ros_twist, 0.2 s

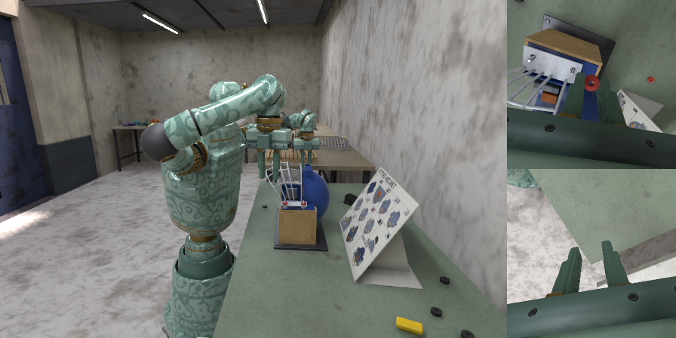R 454 -361 1116, 0 0 -100, 100 0 0, 27. L 435 232 1001, 1 0 -100, 93 37 1, 18. Base. Camera 689 -1061 1327, -36 90 -26, 93 37 -2

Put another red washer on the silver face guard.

right_twist: {linear: {x: 0.000, y: 0.000, z: 0.000}, angular: {x: 0.00, y: 0.00, z: 0.00}}
right_gripper: {position: 0.027}
left_twist: {linear: {x: -0.068, y: -0.091, z: -0.105}, angular: {x: -0.02, y: -0.02, z: -0.41}}
left_gripper: {position: 0.000}
cmd_vel: {linear: {x: 0.000, y: 0.000}, angular: {z: 0.00}}
